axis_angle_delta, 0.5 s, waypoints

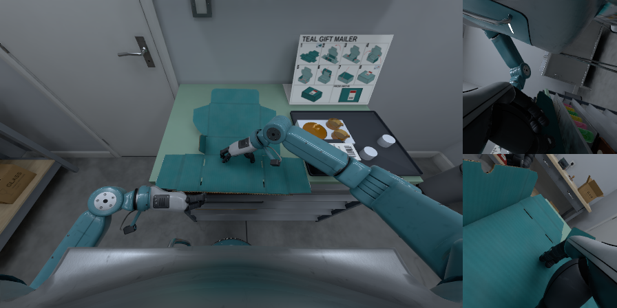R 450 -27 15, 13 1 -99, 5 100 1, 96, tips 16 -9 123, 21 104 125, 4 103 125. L 283 106 56, 41 -50 -76, 24 86 -44, 15, tips 15 -32 125, 21 -61 125, 4 -62 126. Base. Head 0 56. Camera 127 0 540, 56 0 -83, 0 -100 0

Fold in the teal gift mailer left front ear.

right position: -0.4 -0.2 -1.8; rotation: -0.48 0.77 0.41 1.5; gripper: 8.3; thumb: 0.1 0.5 0.1; index: 0.0 -0.1 0.0; middle: 0.3 -0.3 0.2
left position: 2.2 7.3 -3.0; rotation: 0.04 0.85 -0.52 2.7; thumb: 0.0 0.0 0.0; index: 0.0 0.0 0.0; middle: 0.0 0.0 0.0
base: 0.0 0.0 0.0
head: 0.1 -0.1
